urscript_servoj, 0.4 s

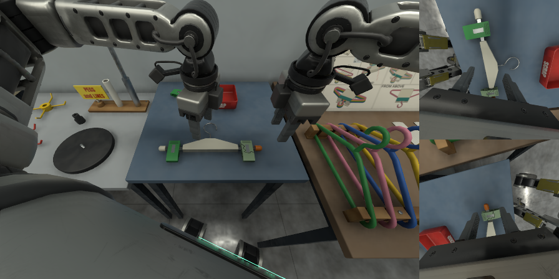R joints 100 23 -93 103 -81 89 147, 400 -41 918, 0 -1 -100, -93 -38 1, 46. L joints 100 46 -94 124 -83 88 -12, 349 144 907, 0 0 -100, 100 -1 0, 64. Torso joints 332. Base. Head 22 53. Camera 109 28 1197, 56 22 -80, 37 -93 0
servoj([1.7372, 0.3990, -1.6283, 1.7900, -1.4172, 1.5522, 2.5705]) # right
rq_move(148) # right
servoj([1.7381, 0.8011, -1.6432, 2.1658, -1.4508, 1.5415, -0.2178]) # left
rq_move(107) # left
set_torso([0.332])
set_base([0.000, 0.000, 0.0000])
set_head([0.3809, 0.9228])

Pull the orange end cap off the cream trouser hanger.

servoj([1.6311, 0.3069, -1.7023, 1.7191, -1.5307, 1.4521, 2.5929]) # right
servoj([1.6558, 0.8924, -1.7401, 2.2274, -1.5931, 1.4561, 0.1389]) # left
set_torso([0.329])
set_base([0.000, 0.000, 0.0001])
set_head([0.3789, 0.9223])
